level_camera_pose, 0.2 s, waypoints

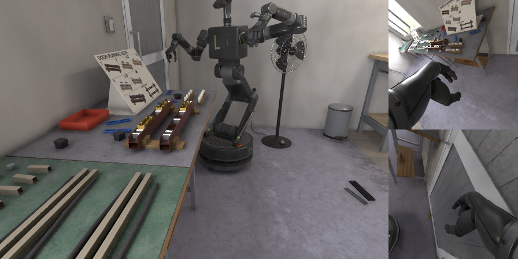R -204 240 2184, 10 99 -5, -75 5 -65, 29, tips 15 16 124, 15 77 125, 7 44 75, -10 40 66, -22 39 59. L 362 89 1530, -1 100 0, 76 0 65, 33, tips 15 -23 124, 24 -71 125, 6 -71 125, -10 -40 66, -22 -39 60. Base. Camera 1196, -1 38 92, 100 3 0
R449560796510599495425505435029t500500500i500500500m500500500r500500500l500500500 L590522632499600500576500565033t500500500i500500500m500500500r500500500l500500500 B500500500

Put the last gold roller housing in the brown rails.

R446574774509599504434509425029m500500499l500500499 L590522633500600500575500566034t500501500m500499500 B500499500
